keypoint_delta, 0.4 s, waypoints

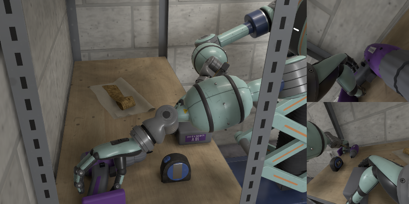R 119 496 772, 11 67 -73, -99 -1 -15, 96, tips 15 -13 123, 21 106 124, 4 107 125, -12 107 121. L -126 506 535, -30 86 -42, 92 38 12, 56, tips 15 -10 124, 21 -81 125, 4 -81 125, -12 -82 122. Camera 534, 0 47 88, 100 0 0

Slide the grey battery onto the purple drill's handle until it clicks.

R500500500t500504501i500499500m500493500r499493500 L500500500487494498514505502t500493500i500508500m500508500r500507500
